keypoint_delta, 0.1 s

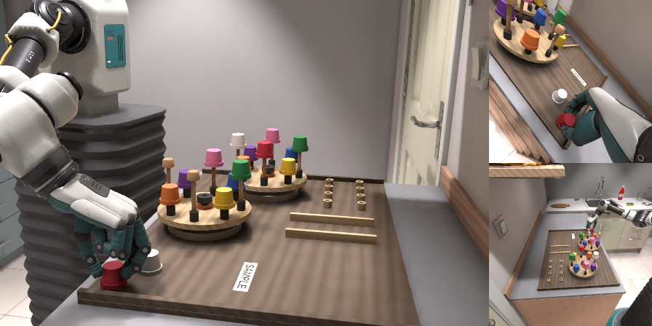R -178 312 604, 0 100 0, 99 0 14, 23, tips 15 27 124, 24 65 126, 6 66 126, -9 40 60, -21 39 54. Base. Camera 350, 0 26 96, 100 0 0

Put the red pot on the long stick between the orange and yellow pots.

R508479511515500502486500498t501508499i499495499m500497499r499501498l500500500 B500500500
